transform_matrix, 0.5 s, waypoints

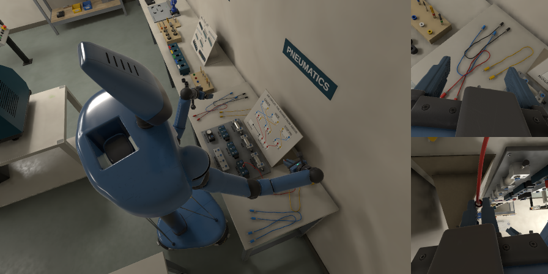R 611 -298 933, 11 75 -65, -99 8 -7, 11. L 504 371 1058, 72 26 -64, 34 -94 0, 94. Base. Camera -39 -604 2134, 26 51 -82, 82 -57 -10
right matrix: 0.003 -0.994 0.107 0.611 -0.652 0.079 0.754 -0.298 -0.758 -0.072 -0.648 0.933; gripper: 0.011
left matrix: 0.602 0.344 0.721 0.504 0.220 -0.939 0.264 0.371 0.768 -0.001 -0.641 1.058; gripper: 0.094
base: 0.000 0.000 0.000

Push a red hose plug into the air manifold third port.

right matrix: 0.525 -0.818 0.236 0.554 -0.648 -0.204 0.734 -0.250 -0.552 -0.538 -0.637 0.978; gripper: 0.000
